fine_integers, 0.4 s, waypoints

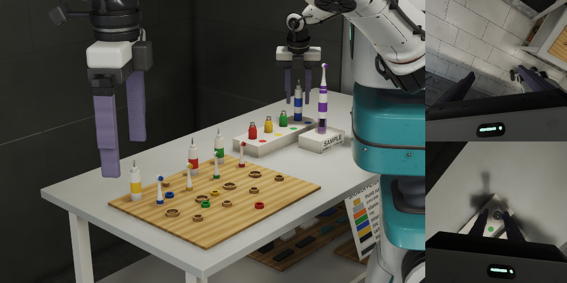R 281 -737 108, 0 -18 -98, -100 -1 0, 44. L 471 421 392, 0 0 -100, 0 -100 0, 128. Base. Camera 178 1340 769, 16 -92 -36, -99 -17 -2
28142,-73679,10755,21413,-21138,1931,4439,47081,42144,39224,-31413,-15,0,12800,0,0,0

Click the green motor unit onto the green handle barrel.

29749,-68812,17072,22126,-20685,1678,4439,47035,42171,39183,-31417,-15,-3,12800,-16,0,1
